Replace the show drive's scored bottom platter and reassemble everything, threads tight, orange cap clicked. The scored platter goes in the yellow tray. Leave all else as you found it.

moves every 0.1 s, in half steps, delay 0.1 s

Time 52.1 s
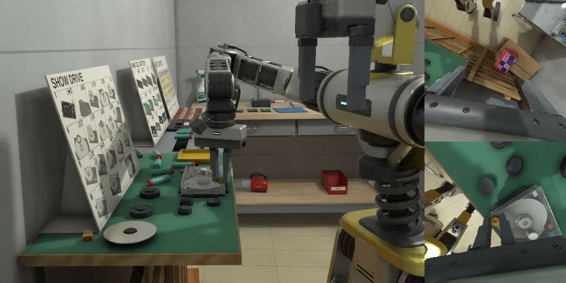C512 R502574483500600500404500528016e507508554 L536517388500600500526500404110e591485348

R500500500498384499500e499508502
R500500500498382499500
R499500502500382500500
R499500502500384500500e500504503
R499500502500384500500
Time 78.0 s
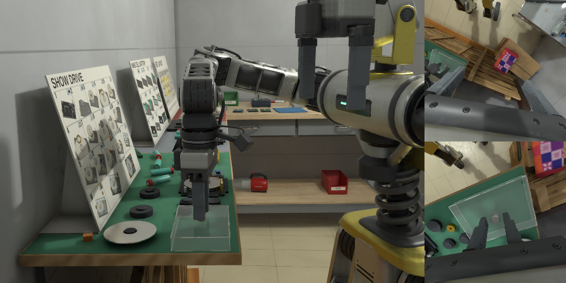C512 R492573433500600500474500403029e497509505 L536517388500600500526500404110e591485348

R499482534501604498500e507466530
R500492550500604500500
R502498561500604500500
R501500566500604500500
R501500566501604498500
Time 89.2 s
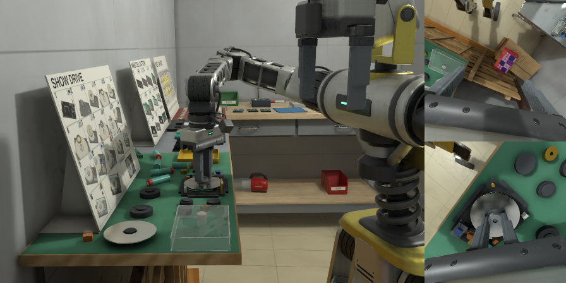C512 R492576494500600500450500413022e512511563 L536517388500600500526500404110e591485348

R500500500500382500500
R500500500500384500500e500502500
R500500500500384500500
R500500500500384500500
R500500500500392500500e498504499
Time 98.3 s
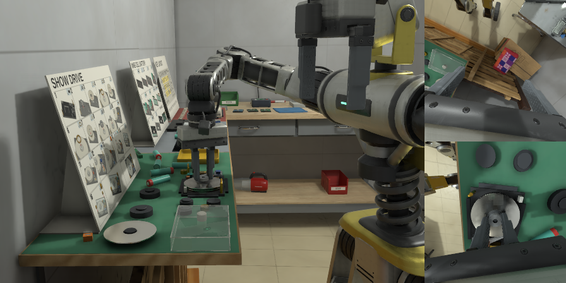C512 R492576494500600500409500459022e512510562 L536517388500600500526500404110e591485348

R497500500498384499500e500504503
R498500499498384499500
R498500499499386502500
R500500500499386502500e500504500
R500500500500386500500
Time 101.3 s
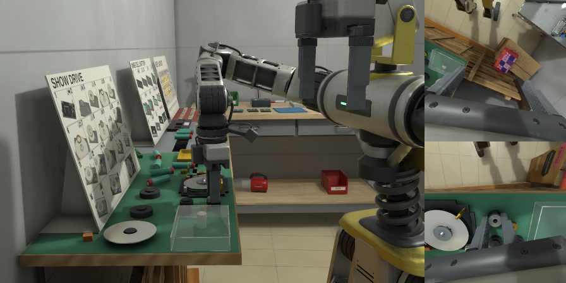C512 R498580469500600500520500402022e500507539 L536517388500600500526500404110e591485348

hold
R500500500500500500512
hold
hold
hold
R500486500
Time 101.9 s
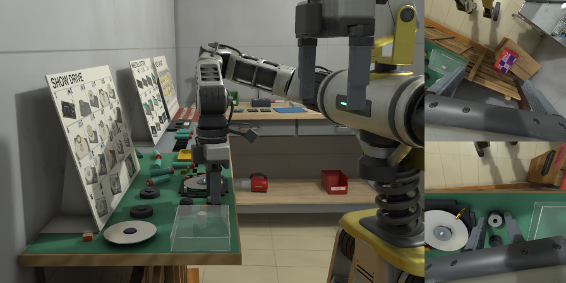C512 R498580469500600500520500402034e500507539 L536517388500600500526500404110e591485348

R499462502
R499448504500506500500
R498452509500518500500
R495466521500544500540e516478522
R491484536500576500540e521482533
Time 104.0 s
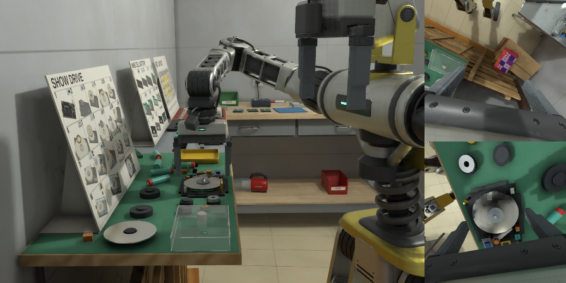C512 R492574494500600500400500502106e513504561 L536517388500600500526500404110e591485348

R500526500
R500514500
hold
hold
R500500500500500500474
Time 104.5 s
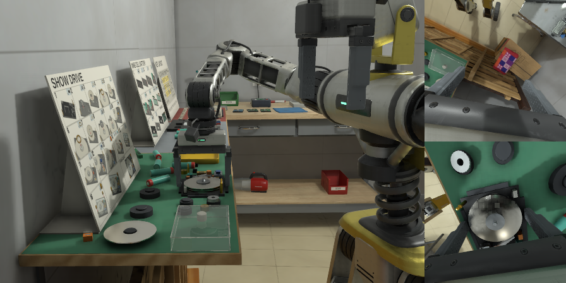C512 R492580494500600500400500502106e512506561 L536517388500600500526500404110e591485348

hold
hold
hold
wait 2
R500484500
R500468500
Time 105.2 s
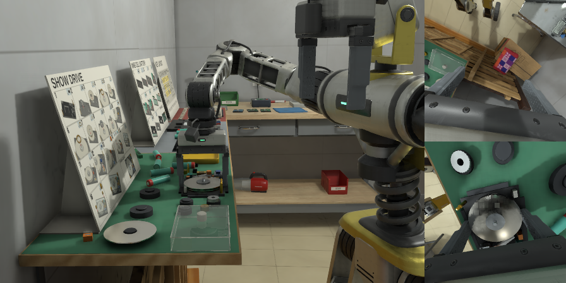C512 R492580494500600500400500502094e512506561 L536517388500600500526500404110e591485348

R496456499500496500500
R488454496500488500500
R467468491500470500500e493484482
R446486485500452500500
R428496479500438500500
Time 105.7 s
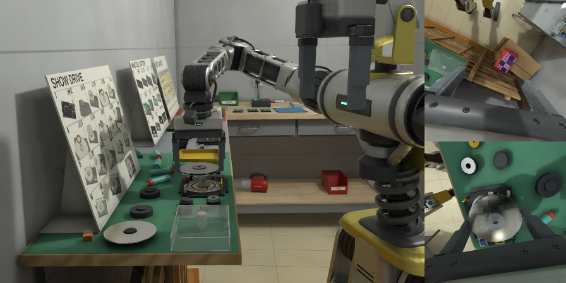C512 R488570493500600500400500490094e513503560 L536517388500600500526500404110e591485348

R418500476500428500500
R416500475499426502500
R421502476499428502500
R434510481499440502500e475510457
R452520487499456502500
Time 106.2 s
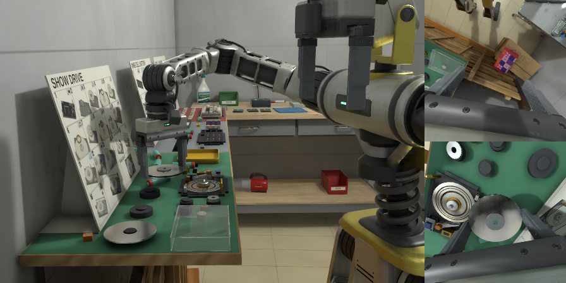C512 R469569487501600500422501437094e504505548 L536517388500600500526500404110e591485348

R475534494500476503500
R491540498
R498528499500498500500
hold
R500500500
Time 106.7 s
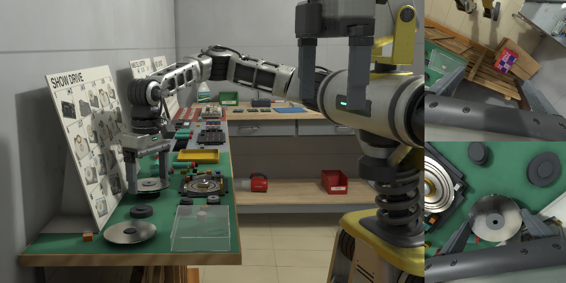C512 R460577484500600500443500418094e501509543 L536517388500600500526500403110e591485348

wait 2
R500502500
R500506500
R502508501
R500508500
R499508502
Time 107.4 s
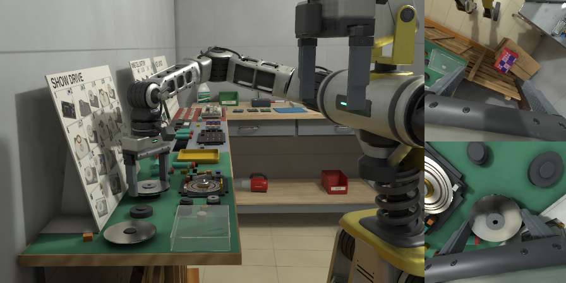C512 R461579484500600500443500418094e501510543 L536517388500600500526500404110e591485348

R500506500
R500504500
hold
hold
R500502500500500500510
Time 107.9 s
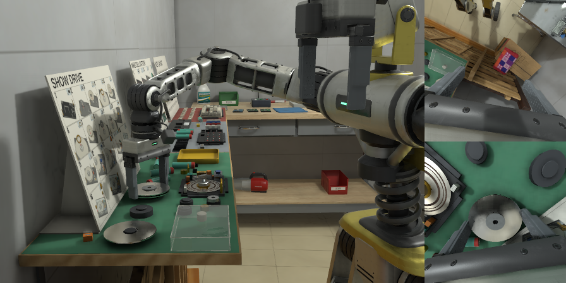C512 R460580484500600500443500418094e501510543 L536517388500600500526500404110e591485348

R500502500500500500509
hold
hold
R500486500
R500462500
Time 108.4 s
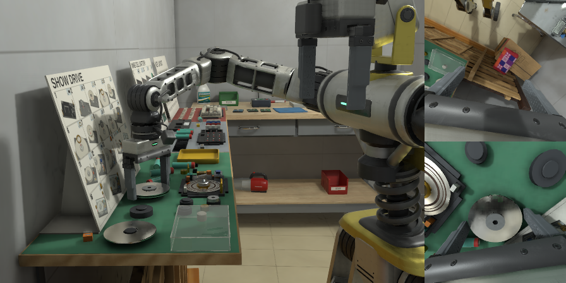C512 R460580484500600500443500418103e500510543 L536517388500600500526500404110e591485348

R502450501500504500500
R508452503500506500500
R519464504500516500460
R536480509500532500460
R557494517500550500460e524480535
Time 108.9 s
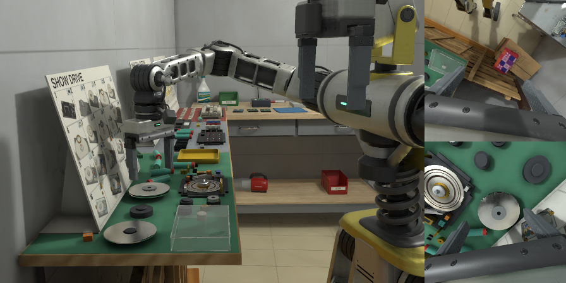C512 R463569485500600500435500424088e503506545 L536517388500600500526500404110e591485348

R578500523500570500471
R588498526500580500500
R588500526501580498500
R576504522500570497500
R558508516500552500500
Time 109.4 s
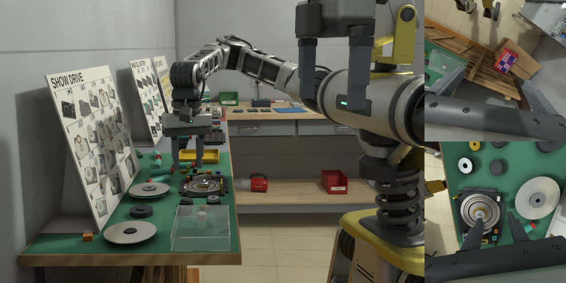C512 R483568491500600500403500474044e511502557 L536517388500600500526500404110e591485348

R537518510500534500500e514498515
R516530505501516498500
R504530501501506498500
R500516500
hold
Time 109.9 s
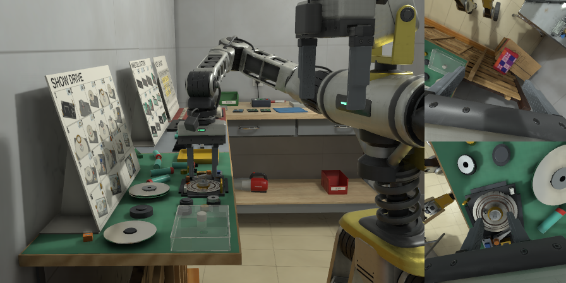C512 R492574494500600501400500503044e513503561 L536517388500600500526500404110e591485348

hold
R500516500
R500532500
R500530500
R500516500
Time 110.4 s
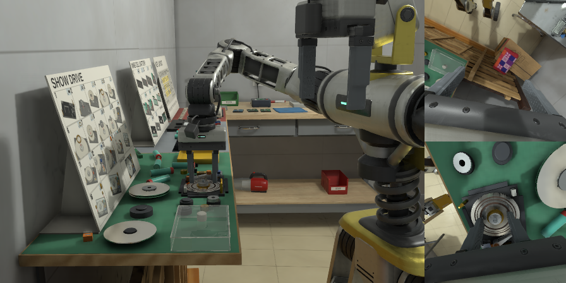C512 R492579494500600501400500503044e513505561 L536517388500600500526500404110e591485348

R500506500
hold
hold
R500500500500500500480
hold
hold
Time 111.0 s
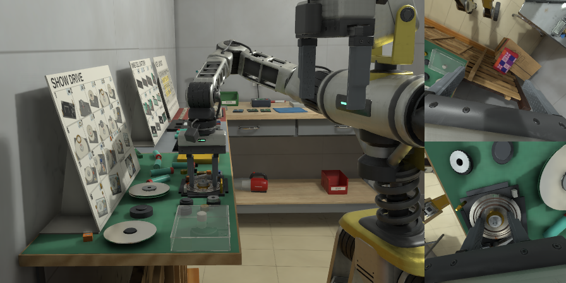C512 R492580494500600500400500503042e512506561 L536517388500600500526500404110e591485348

hold
hold
R500500500500500500492
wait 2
R500486500
R500472500
R498460496
R496454492500498500500
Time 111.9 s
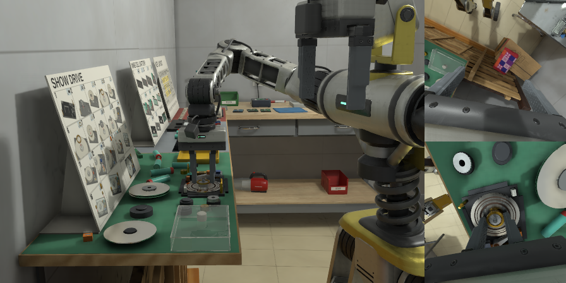C512 R492577494500600500400500503032e513505561 L536517388500600500526500404110e591485348

R486466475500492500500
R478484456500488500500
R464494434500482500500e463480433
R455498417500478500500
R451500404500476500500
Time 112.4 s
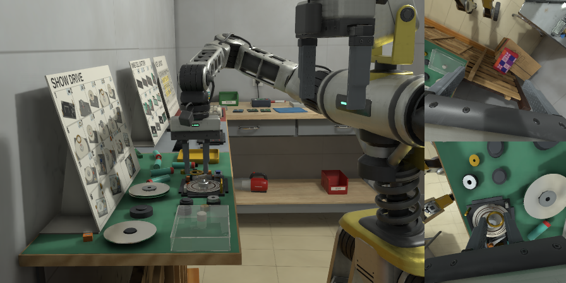C512 R487570484500600500400500494032e508500552 L536517388500600500526500404110e591485348

R451502401499474502500
R449500400497474500500
R448500399499474502500
R446500398499472502500
R448500399499472502500
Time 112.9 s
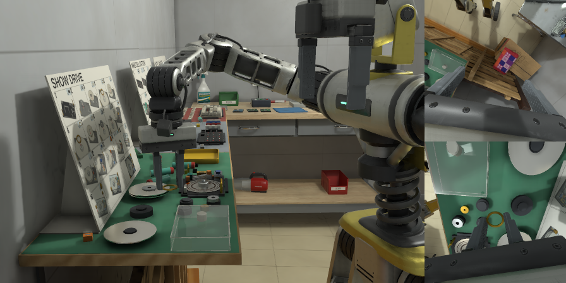C512 R474570457501600501405501470032e498502523 L536517388500600500526500404110e591485348

R450500406499476502500
R452502414499478502500
R461506431499482502500
R474514451500486503500
R485528474500492503500
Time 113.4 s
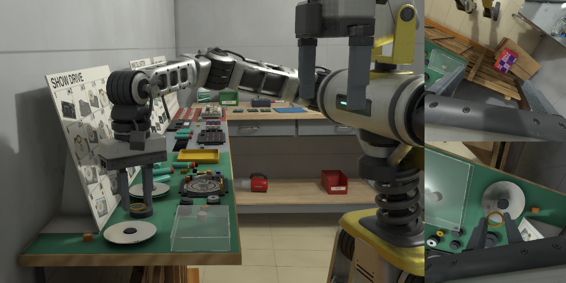C512 R462570432501600500414501449032e499511494 L536517388500600500526500404110e591485348

R493538492
R496526499
hold
R500500500
hold
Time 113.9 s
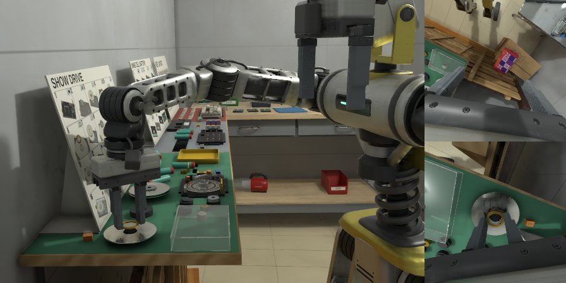C512 R459576429500600500416500446032e500516488 L536517388500600500526500403110e591485348

hold
R500502500
R500506500
R500510500
R500510500
R501508498
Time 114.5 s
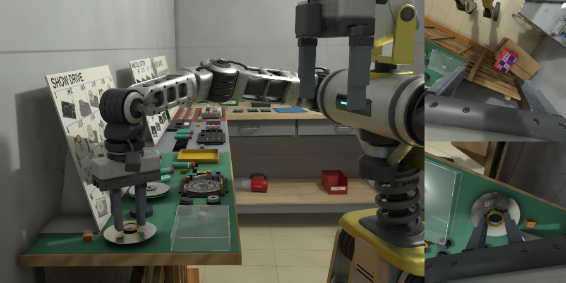C512 R459577429500600500415500447032e500517488 L536517388500600500526500404110e591485348

R501508498
hold
hold
hold
R500500500500500500510
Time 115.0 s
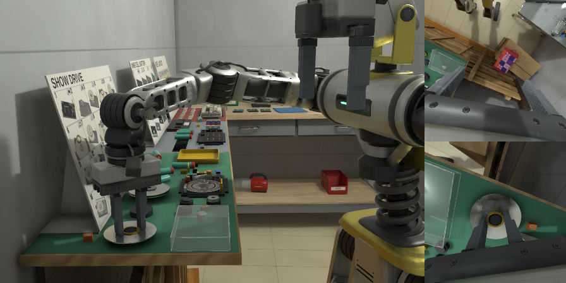C512 R460579428500600500416500447032e500518488 L536517388500600500526500404110e591485348

hold
hold
hold
R500486500
R500464500
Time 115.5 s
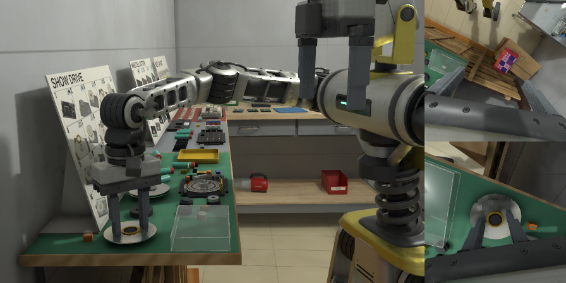C512 R460579429500600500416500447042e500518488 L536517388500600500526500404110e591485348

R502452504
R504456511500502500500
R511468523500506500540
R519484539500510500540e490466557
R529496559500516500540e488466580
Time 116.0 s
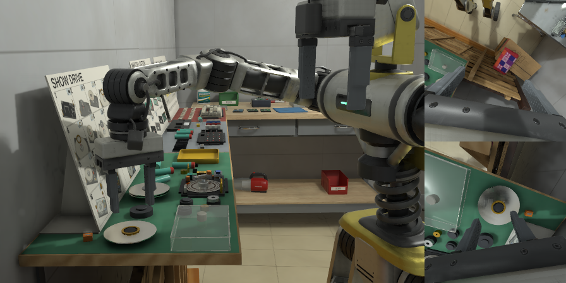C512 R461569432500600500414500449071e500511492 L536517388500600500526500404110e591485348

R540500580500520500524e491466603
R548500593500524497500e498468613
R552500598500526497500e507472612
R552500598501526498500e516476609
R551500600501526498500
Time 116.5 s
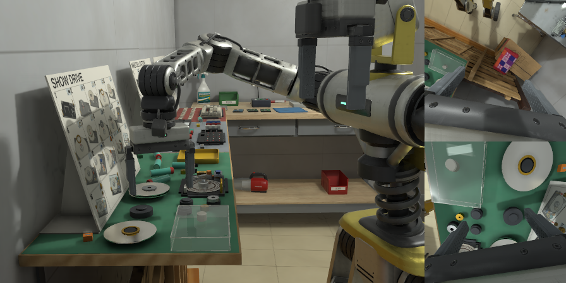C512 R473568456500600500405500468106e498502519 L536517388500600500526500403110e591485348

R551500600501526498500
R551500600501526498500
R549500596501526498500
R545500591501524498500
R538504576501520498500e544504572
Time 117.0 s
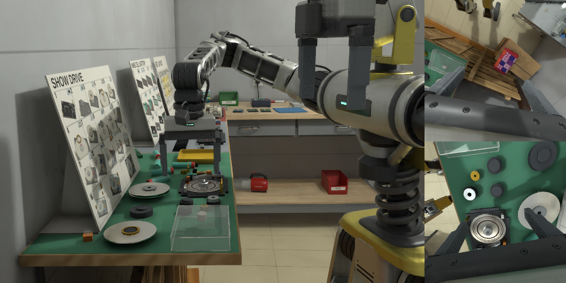C512 R486568483500600500400500492106e507500548 L536517388500600500526500404110e591485348

R527508557501516498500e535508553
R518516536500510500500e521514533
R509530519
R502530507
R499516502
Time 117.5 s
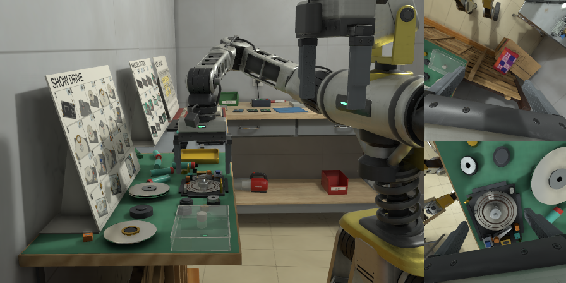C512 R492573494500600499400500503106e514503562 L536517388500600500526500404110e591485348

hold
hold
hold
R500520500
R500538500
R500534500
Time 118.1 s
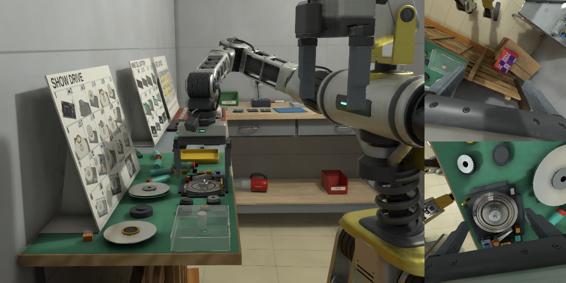C512 R492576494500600499400500503106e513504562 L536517388500600500526500404110e591485348

R500518500
hold
R500502500
R500500500500500500474
hold
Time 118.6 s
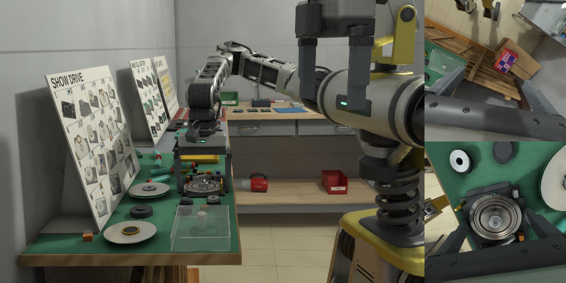C512 R492581494500600499400500502106e512506561 L536517388500600500526500404110e591485348

hold
hold
hold
hold
R500488500
R500472500
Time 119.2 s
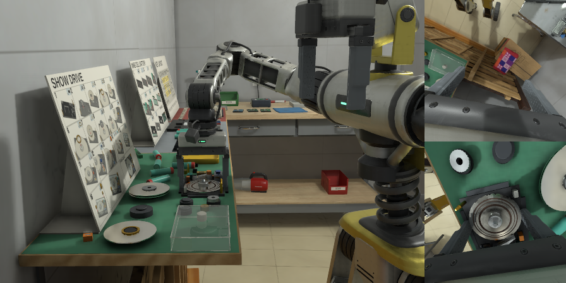C512 R492581494500600500400500502094e512506561 L536517388500600500526500404110e591485348

R499458502
R498452506
R499462522501494498500
R499478542501486498500e529502531
R496492566500478500500e543518549
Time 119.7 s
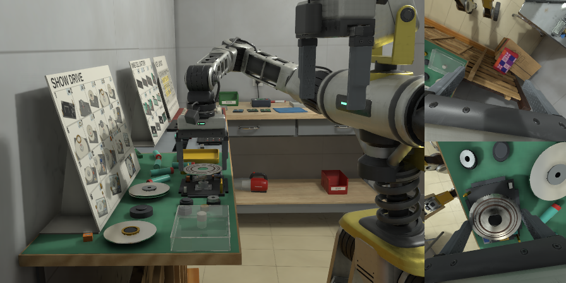C512 R492570498500600500400500499094e515504564 L536517388500600500526500404110e591485348

R496498586500472500500e557536564
R495500601500468500500
R495500608502466501500
R495500611502464501500
R494500612503464500500
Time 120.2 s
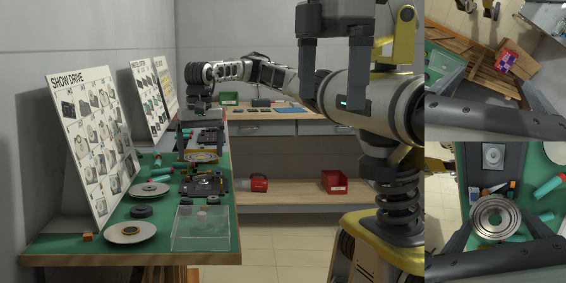C512 R490569524500600499404500470094e531515580 L536517388500600500526500404110e591485348

R494502612503464500500
R492502611502464501500
R493500607502466501500
R495500601503470500500
R494504582503476500500
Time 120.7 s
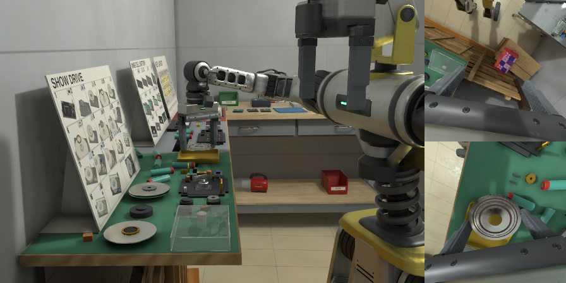C512 R488570554500600499420499441094e548530588 L536517388500600500526500404110e591485348

R495510561500480500500
R497522535500488500500
R498532516502496501500
R498524506
hold
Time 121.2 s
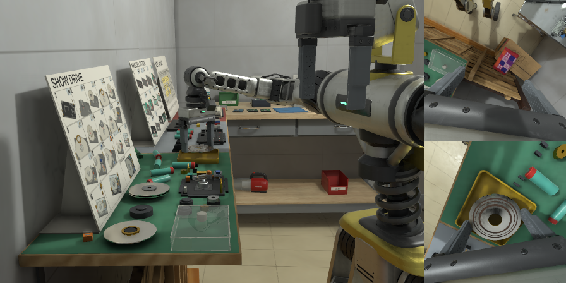C512 R487575565500600500428500431094e554534589 L536517388500600500526500404110e591485348

hold
hold
R503516500
R503530500
R503530500
R500518500
